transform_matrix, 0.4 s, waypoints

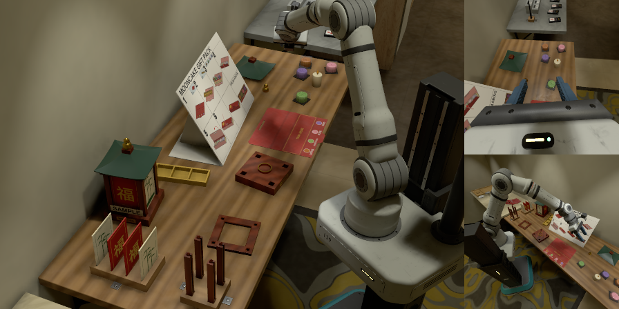R -175 -659 280, -53 -51 -67, -70 71 2, 60. Base. Camera 1015 733 1242, -44 -65 -62, -83 56 1
matrix: -0.472 -0.702 -0.534 -0.175 -0.481 0.712 -0.511 -0.659 0.739 0.016 -0.673 0.280; gripper: 0.060
base: 0.000 0.000 0.000

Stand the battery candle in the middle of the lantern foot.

matrix: -0.523 -0.618 -0.588 -0.287 -0.423 0.786 -0.451 -0.697 0.740 0.013 -0.672 0.185
